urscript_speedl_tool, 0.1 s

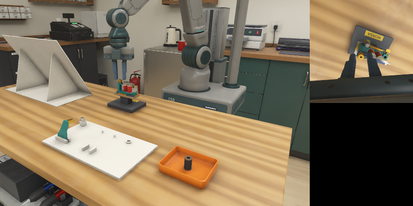R -139 228 891, 0 100 0, 99 0 -14, 23. Base. Camera 353, 0 36 93, 100 -1 0

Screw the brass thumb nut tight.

speedl(in_tool([0.000, 0.000, 0.000, 0.00, 0.01, -2.25]), a=5)
rq_move(201)
set_base([0.000, 0.000, 0.00])
